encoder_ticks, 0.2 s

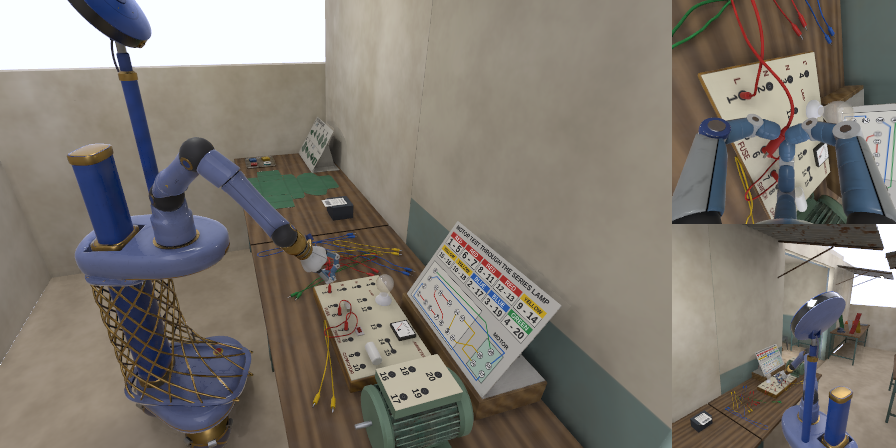R joints 44 47 23 98 47 23 -49, 636 -142 153, 56 31 -77, 80 -46 39, 6, tips 0 -13 130, 6 7 129, -7 8 129. Torso joints 584. Base. Camera 674 -1172 909, -3 88 -48, 100 3 1
2547,2580,2315,3162,2579,2307,1495,6,0,-13,130,6,7,129,-7,8,129,584,0,0,2048

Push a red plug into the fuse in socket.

2687,2748,2495,3133,2672,2222,1317,0,0,-1,122,-5,-3,118,5,-3,118,584,0,0,2048
